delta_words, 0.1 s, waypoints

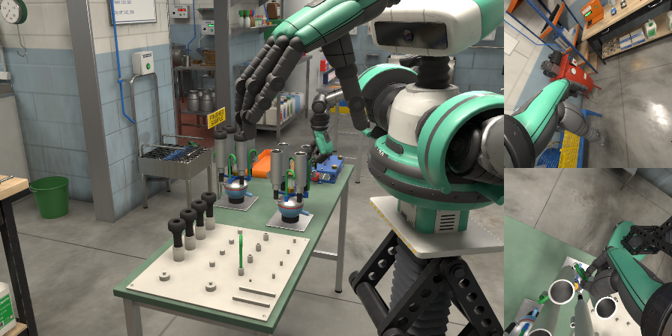R 214 528 1573, -48 78 40, 71 61 -34, 0, tips 15 35 125, 16 55 126, 7 44 69, -10 41 60, -21 40 55. L 53 111 453, 0 100 -1, 99 0 11, 96, tips 15 12 123, 21 -106 124, 4 -106 125, -13 -107 122, -28 -104 102. Base. Camera 780, 0 34 94, 100 1 0

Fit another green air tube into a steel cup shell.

R left 5 down 3 away 3 cw 1 tipleft 1t501507498i501494498m500500500r500500500l500500500 L left 1 down 1 near 1 tipaway 0 B500500500
